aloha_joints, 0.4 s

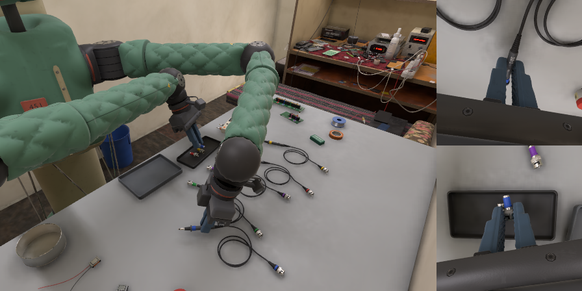R joints 99 -1 -94 114 73 -82 -89, 514 316 55, 36 18 -92, 46 -89 0, 13. L joints 97 43 -98 100 111 -80 -71, 768 143 37, -18 -25 -95, 82 -58 0, 8. Torso joints 457. Camera 1078 -99 563, -60 54 -60, 66 75 2
[1.693, 0.750, -1.705, 1.738, 1.944, -1.399, -1.245, 0.08, 1.733, -0.025, -1.636, 1.989, 1.267, -1.439, -1.559, 0.12, 0.457]

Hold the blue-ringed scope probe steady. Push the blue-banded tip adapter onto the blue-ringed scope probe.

[1.693, 0.752, -1.704, 1.740, 1.945, -1.400, -1.246, 0.00, 1.722, 0.229, -1.654, 2.062, 1.286, -1.307, -1.908, 0.00, 0.456]
